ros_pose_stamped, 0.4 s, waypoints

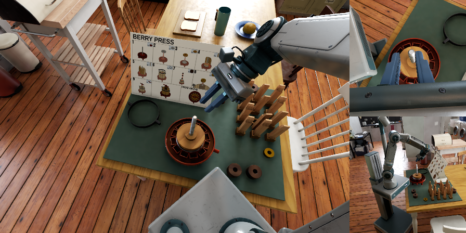R 206 361 345, -60 16 -78, 29 96 -2, 23. Base. Head 52 61. Camera -37 202 763, 30 38 -87, 79 -61 0
pose: {position: {x: 0.2060, y: 0.3610, z: 0.3452}, orientation: {x: -0.140, y: -0.934, z: -0.036, w: 0.327}}
gripper: {position: 0.0229}
base: {forward: 0.0000, left: 0.0000, turn_left: 0.000}
head: {pan: 0.911, tilt: 1.062}

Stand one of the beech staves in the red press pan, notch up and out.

pose: {position: {x: 0.3332, y: 0.3073, z: 0.2779}, orientation: {x: -0.244, y: -0.952, z: -0.004, w: 0.184}}
base: {forward: 0.0001, left: 0.0000, turn_left: 0.000}
